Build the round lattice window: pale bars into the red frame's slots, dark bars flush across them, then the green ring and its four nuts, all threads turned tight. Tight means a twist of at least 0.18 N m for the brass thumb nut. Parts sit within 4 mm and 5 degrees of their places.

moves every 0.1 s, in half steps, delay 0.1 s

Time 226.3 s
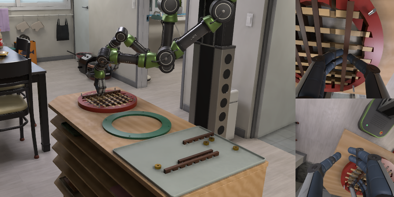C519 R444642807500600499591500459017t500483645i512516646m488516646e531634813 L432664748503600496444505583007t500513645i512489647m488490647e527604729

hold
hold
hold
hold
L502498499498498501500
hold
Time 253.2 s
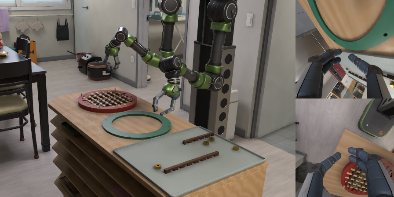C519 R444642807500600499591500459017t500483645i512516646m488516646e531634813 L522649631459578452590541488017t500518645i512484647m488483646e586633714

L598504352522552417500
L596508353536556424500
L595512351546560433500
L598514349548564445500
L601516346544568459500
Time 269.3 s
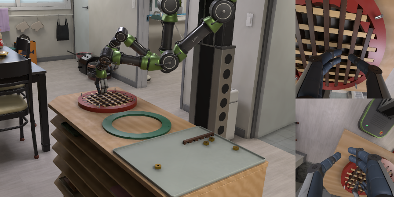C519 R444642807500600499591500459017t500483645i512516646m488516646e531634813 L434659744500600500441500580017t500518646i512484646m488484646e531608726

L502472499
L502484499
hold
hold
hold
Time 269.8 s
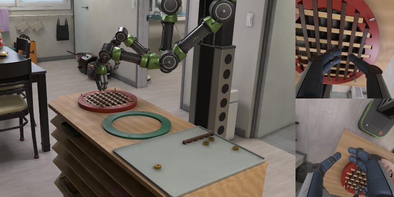C519 R444642807500600499591500459017t500483645i512516646m488516646e531634813 L434656744501600500440500580017t500518646i512484646m488484646e531608726

hold
R503490500e497492500 L503490500e500492500
R503476500e497476500 L503476500e500476500
R503456500e497460500 L503456500e500460500
R503438500e493448498 L504438499e500448500
R503432500e490444498 L504432499e499442498
R503436500e493444498 L504436499e499442498
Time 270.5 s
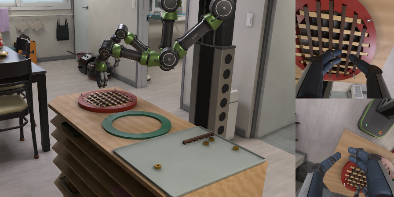C519 R444635807500600499591500459017t500483645i512516646m488516646e530627813 L434649744501600500441500580017t500518646i512484646m488484646e531601726

R502440499e494444499 L502440499e497442500
R502442499e497444500 L502442499e497442500
R503442497e497444500 L503442500e500442500
R504444499e500444500 L503444500e500444500
R504448499e503444500 L503448500e500444500
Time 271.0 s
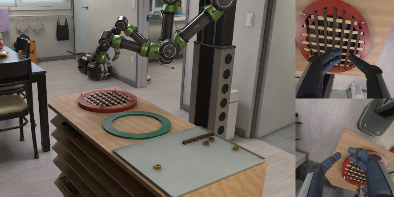C519 R444622807500600499591500459017t500483645i512516646m488516646e530616813 L434636744501600500440500580017t500518646i512484646m488484646e531590726

R503458500e507446502 L503458500e500446500
hold
hold
hold
hold
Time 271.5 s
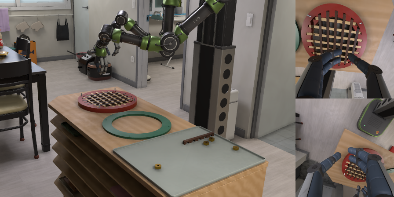C519 R444617807500600499591500459017t500483645i512516646m488516646e531609813 L434631744501600500440500580017t500518646i512484646m488484646e531583726

B500498500
B500491500
B500478500
B500464500
B500455501
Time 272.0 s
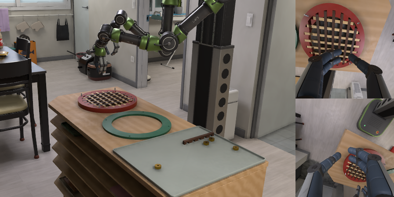C519 R440616812499600500591501459017t500483645i512516646m488516646e526609820 L431630750500600501440499580017t500518646i512484646m488484646e526583733

R495504512 B500453501
B500458500
B501469500
B501485500
hold
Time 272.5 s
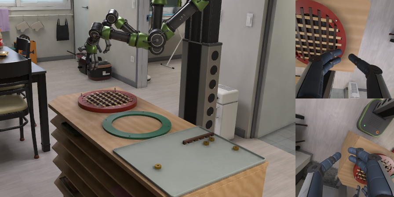C519 R427618830500600499591499459017t500483646i512516646m488516646e515609835 L418631767501600499440501580017t500518646i512484646m488484646e515583748

hold
hold
hold
hold
hold
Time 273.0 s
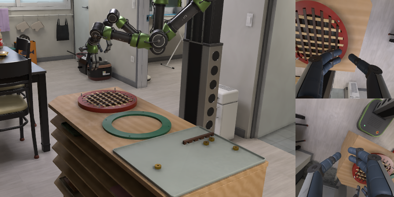C519 R429617828500600499591500459017t500483646i512516646m488516646e516609835 L419631766501600500440500580017t500518646i512484646m488484646e515583748

hold
hold
hold
hold
hold
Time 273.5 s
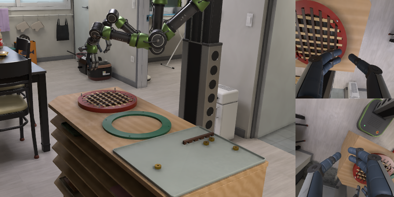C519 R429617828500600499591500459017t500483646i512516646m488516646e516609835 L419631765501600500440500580017t500518646i512484646m488484646e515583748

hold
hold
L517500486500508500500
L536502468500520500500
L569508436501538502500
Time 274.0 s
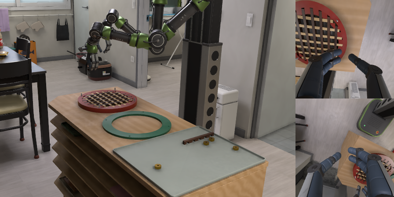C519 R428617828500600499591500459017t500483646i512516646m488516646e516609835 L420631764501600500443501582017t500518646i512484646m488484646e516584747

L594510410500556503500
L617510388498568510500
L628506379495576519500
L632502378488578536500
L634500379481576549500
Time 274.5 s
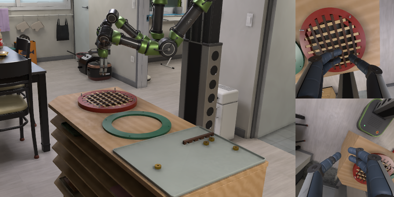C519 R428617828500600499591500459017t500483646i512516646m488516646e516609835 L444633741487599498489500599017t500518646i512484646m488484646e533596738

L632502383469572560500
L630504387458570563500
L632510386446568555500
L633514382436566545500
L634520379428562529500
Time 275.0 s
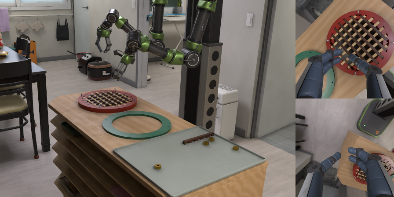C519 R429617828500600499591500459017t500483646i512516646m488516646e516609835 L468634717447583485530535589017t500518646i512484646m488484646e566608739

L635522378421558514500
L635522378418554495500
L634522376418552479500
L633522375423550463500
L631522373427548449500
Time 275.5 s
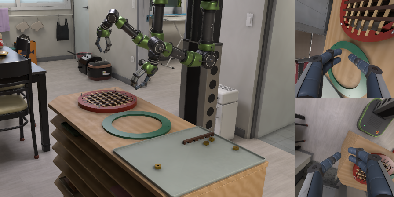C519 R429617828500600499591500459017t500483646i512516646m488516646e515609835 L494639692442574465560567543017t500518646i512484646m488484646e585609748

L631520373436550438500
L630520372449550428500
L629520373465554420500
L626518373480556416500
L623520375501560416500
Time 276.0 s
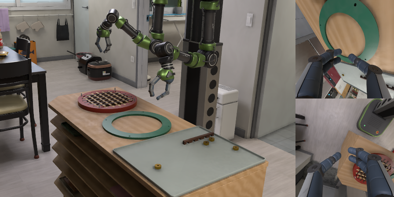C519 R429617828500600499591500459017t500483646i512516646m488516646e515609835 L519643666466586461593536497017t500518646i512484646m488484646e583609748

L621522377519562419500
L620528375535566429500
L621532374543570439500
L625536371540574454500
L630536369533578468500
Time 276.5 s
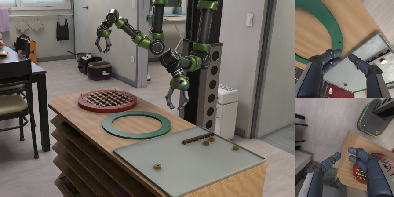C519 R429617828500600499591500459017t500483646i512516646m488516646e515609835 L540649645493599489591502459017t500518646i512484646m488484646e572608731

L632534371520578481500
L627530377510576490500
L605526401501562494500
L577520426497546497500
L545514457496528498500
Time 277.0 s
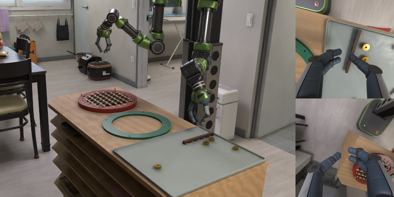C519 R429617828500600499591500459017t500483646i512516646m488516646e516609835 L564656622500600501562501421017t500518646i512484646m488484646e574605720

L522508477
hold
L502502499
hold
hold
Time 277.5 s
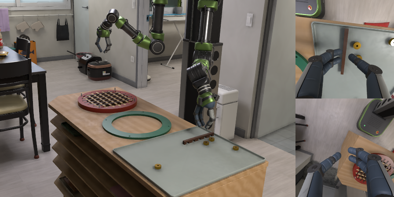C519 R429617828500600499591500459017t500483646i512516646m488516646e515609835 L565657620500600500558500419017t500518646i512484646m488484646e574605719

L501500502
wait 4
L500498503
hold
hold
L482512491t500502500i500497500m500498500
L467526478
L452536467
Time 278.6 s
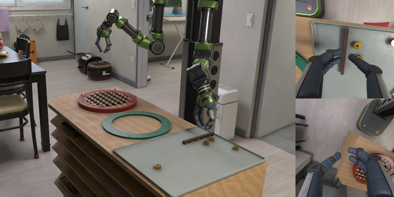C519 R429617828500600499591500459017t500483646i512516646m488516646e515609835 L564658620500600500558500419018t500519646i512483646m488483646e573605717

L449540464
L461540475
L479538487
L493530498
L498522501
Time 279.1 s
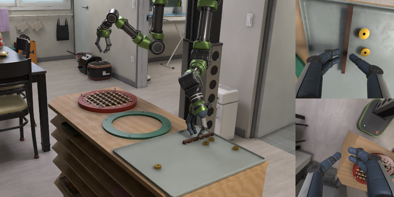C519 R429617828500600500591500459017t500483645i512516646m488516646e516609835 L556666614500600500558500419021t500520646i512481646m488482646e570602711

L501514502
hold
L501502502500502500500
hold
hold
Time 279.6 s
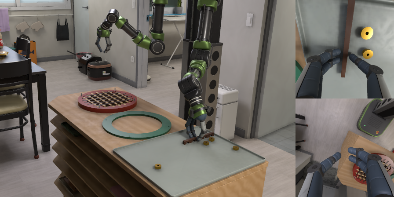C519 R429617828500600499591500459017t500483646i512516646m488516646e515609835 L556669614500600500558500419021t500520646i512481646m488482646e570602711

hold
Lt500495500i500504500m500504500
L501500502
Lt500495500i500504500
Lt500495500i500504500m500504500
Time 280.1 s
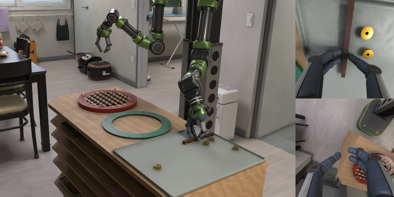C519 R429617828500600499591500459017t500483646i512516646m488516646e516609835 L556669614500600500558500418013t500515646i512485646m488485646e570602711

Lt500495500i500504500m500504500
Lt500495500i500504500
Lt500498499i500501500m500501500
Lt500494497i500504498m500503498
L500494503t500490495i500507497m500507497
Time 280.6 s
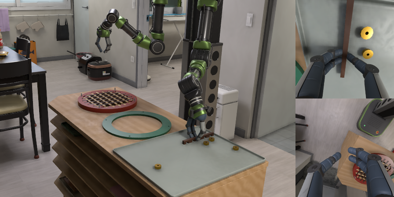C519 R429617828500600499591500459017t500483645i512516646m488516646e516609835 L556669614500600500558500418009t500513646i512487647m488486647e570602711

L500486503t500488494i500509496m500509496
L500470503t500489495
L498454504m500509497
L489440515
L473434530
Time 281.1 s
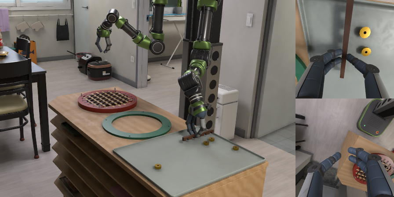C519 R429617828500600500591500459017t500483646i512516646m488516646e516609835 L555662615500600500558500418007t500511645i512487646m488487646e570602712

L442440558501500502500
L415450586
L390466609
L378476622501500502500
L370486628
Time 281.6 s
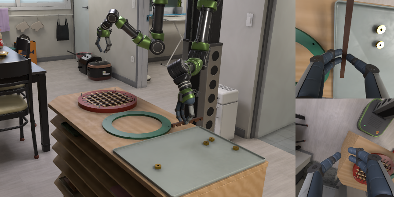C519 R429617828500600500591500459017t500483646i512516646m488516646e516609835 L539654630500600500558500418007t500511645i512487646m488487646e568605722

L370494631504500502500
L368498629
L368500629
L368500629
L370500631503500503500
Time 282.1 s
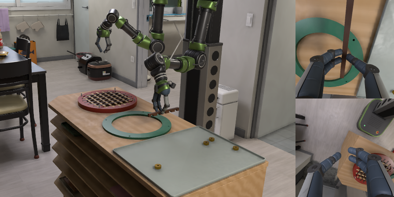C519 R429617828500600500591500459017t500483646i512516646m488516646e516609835 L513653656499600501558501418007t500511645i512487646m488487646e565606730

L368500629
L367500631
L367498631504502502500t500491496i500510496m500510496
L367498631
L368498629504502502500
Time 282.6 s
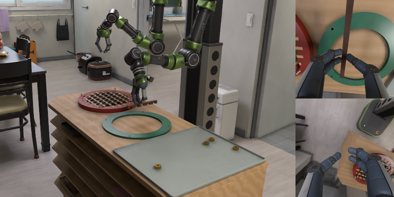C519 R429617828500600499591500459017t500483646i512516646m488516646e516609835 L484653685498600502557503418007t500511645i512487646m488487646e555605733

L368500629504500502500
L373502626
L382506618503500503500
L406516593503500503500
L434528568
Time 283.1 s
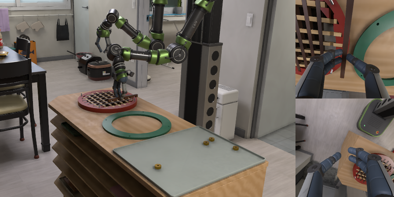C519 R428617828500600499591500459017t500483646i512516646m488516646e516609835 L460655708497600503557504418007t500511645i512487646m488487646e538598736

L464536538
L484538518
L497530505
hold
hold
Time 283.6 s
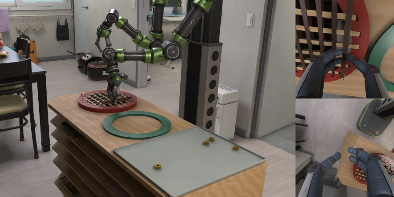C519 R429617828500600499591500459017t500483646i512516646m488516646e516609835 L457661711497600504557505418007t500511645i512487646m488487646e533596737

L503502500
hold
L503500500
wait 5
L503498497
hold
hold
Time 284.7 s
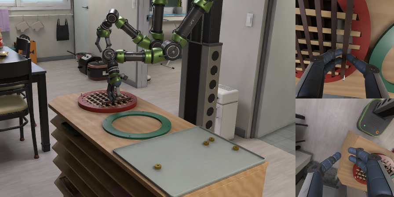C519 R429617828500600499591500459017t500483646i512516646m488516646e516609835 L457662711497600504557505418007t500511645i512487646m488487646e533596737

L503502500
L503506500503500500500
L504510499506500501500
L503512497
L503510497
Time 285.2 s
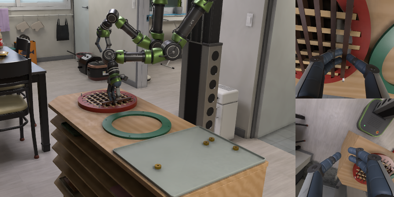C519 R429617828500600499591500459017t500483646i512516646m488516646e516609835 L457663711497600506557507418007t500511645i512487646m488487646e533596737

L502508499
L502506499
L503506500
hold
Lt500491497
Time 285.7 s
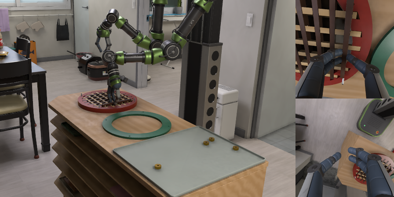C519 R429617828500600499591500459017t500483646i512516646m488516646e516609835 L457665711497600507557507418007t500511645i512487646m488487646e533596737

hold
hold
hold
hold
hold
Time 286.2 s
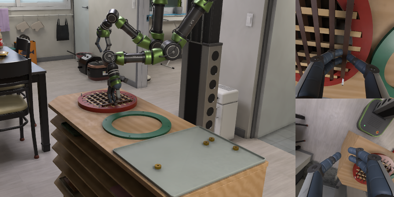C519 R429617828500600499591500459017t500483646i512516646m488516646e516609835 L457665711497600507557507418007t500512645i512488646m488488646e533596737

L503500500t500495498i500505498m500505498
Lt500499500i500501500m500501500
Lt500502500i500498500m500498500
Lt500503500i500497500m500497500
L503494500t500503500
L504486499
L508482494493500498500
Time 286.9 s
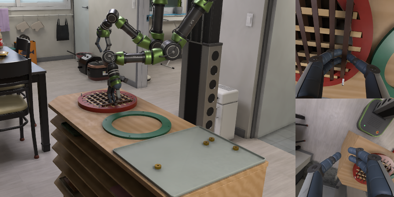C519 R429617828500600499591500459017t500483646i512516646m488516646e516609835 L457665711497600507557507418012t500514645i512485646m488485646e533596737

L511484488486500493500t500503500
L513492484486500493500t500502500
L514502483
L513510487
L509516492
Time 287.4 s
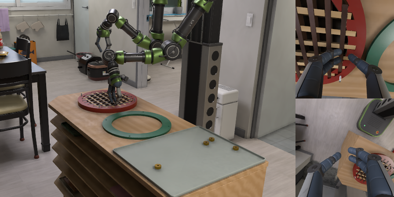C519 R429617828500600499591500459017t500483646i512516646m488516646e516609835 L459663708500600500557500418015t500517645i512484646m488484646e533596737

L505516496
L502512499
L502506499
hold
Lm500499501
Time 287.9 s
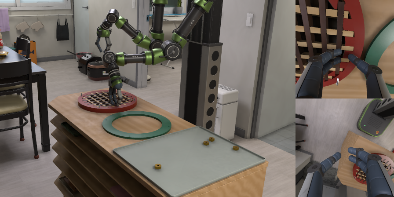C519 R429617828500600499591500459017t500483646i512516646m488516646e516609835 L459665707500600500557500418015t500516645i512484646m488484646e533596737

Lt500501501
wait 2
R507500486500512500500t500491500i500509500m500508500 L503480500t500512501i500491500m500490500
R514502470500526503500t500483500i500517500m500517500 L503458500t500523500i500482500m500481499
R527504441496550508500t500483500i500518500m500517500 L505440493t500522500i500482501m500481500
R539506421491570518500 L509436485500502500500t500511499i500487500m500488500
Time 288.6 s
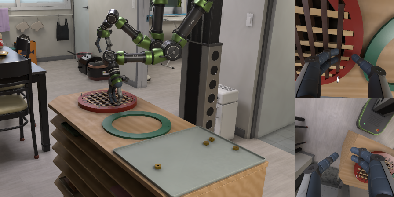C519 R430618824499600499586501448043t500469646i512529647m488529647e516609835 L459661707500600500557500418047t500534646i512471647m488470646e534597737

R547504409480580532500i500506500m500506500 L517448468500506500500
R547502409470582545500 L524464454500508500500t500498500
R547502412458578550500t500499500 L528480440500510500500t500499500
R544502415448574550500 L529490435500510500500
R541506417436570542500 L529496432500510500500
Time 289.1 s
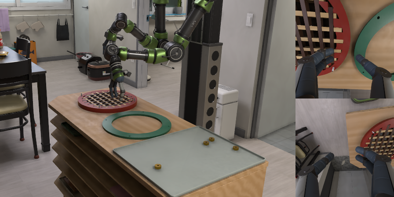C519 R438619806468594487546503411053t500464646i512535647m488534647e526608842 L463653698500600500553500415054t500536645i512465646m488465647e538598734

R541512417427568534500 L531498430500510500500
R541518414420564519500 L531500430498510501500
R542524413417562506500 L531500430498512501500
R543528408416560489500 L531498430498512501500
R543532405414558475500 L532498429500510500500
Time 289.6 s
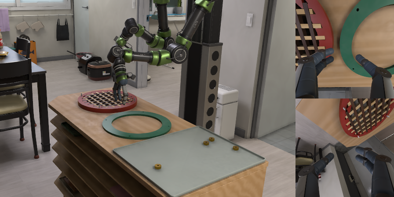C519 R445622788444574463505459409053t500464646i512535647m488534647e531606852 L469653684500600500546500411054t500536645i512465646m488465647e541599730

R542532403417556462500 L531498428500510500500
R543532402421554451500 L530500429500510500500
R542530400429554442500 L531500430500512500500
R542528398437552433500 L531500430497512500500
R541524396446554425500 L531498430497510500500
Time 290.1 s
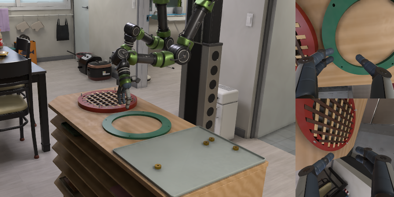C519 R454629767448567447457426448053t500464646i512535647m488534647e528607849 L474654670500600501539501408054t500536645i512465646m488465647e544600726

R541524396454556422500 L531498430498510501500
R540522397467558419500 L531498430500510500500
R538522396478560417500 L531498430500510500500
R537522397494564417500 L531498430500510500500
R535522398506566420500 L531498430498512501500
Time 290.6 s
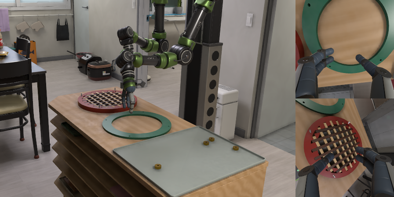C519 R462634747466579449411456491053t500464646i512535647m488534647e518609837 L480653656500600500533500406054t500536645i512465646m488465647e546599721

R535524401521568425500 L531498430498512501500
R535526404534570431500 L531498430498512501500
R536532405543574439500 L531498430500510500500
R536536405546578446500 L531498430500510500500
R539540400541584458500 L531500430500510500500
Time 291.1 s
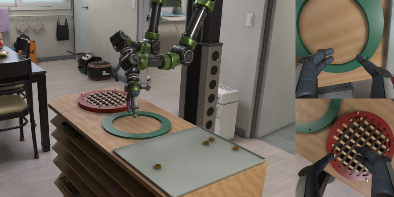C519 R469641728489598481406496534053t500464646i512535647m488534647e504606816 L486654641500600501525501403054t500536645i512465646m488465647e547598716

R543542395534592469500 L531498430498510501500
R548542388522598479500 L531498430497510500500
R551540386511602488500 L531498433497510500500
R549542387503602495500 L529502435500510500500
R547544391499600498500 L527510439500510500500
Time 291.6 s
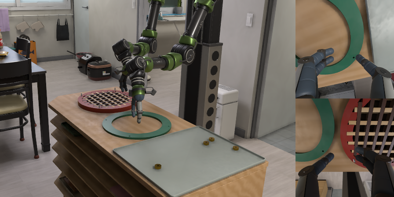C519 R479651704500600502453499588053t500464646i512535647m488534647e502601800 L492654626500600500518500402054t500536645i512465646m488465647e547595709

R537552410496582501500 L523526452500508500500
R528556433497562503500 L514538467
R516546463497536503500 L509534482498504501500
R507528484 L503520495
R502512499 L500508500
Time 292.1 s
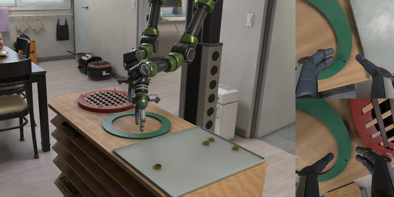C519 R484660692500600501485499599053t500464646i512535647m488534647e504598793 L494660620499600500514500401054t500536645i512465646m488465647e547593704

R500504503
hold
L501500502
R500500503
hold
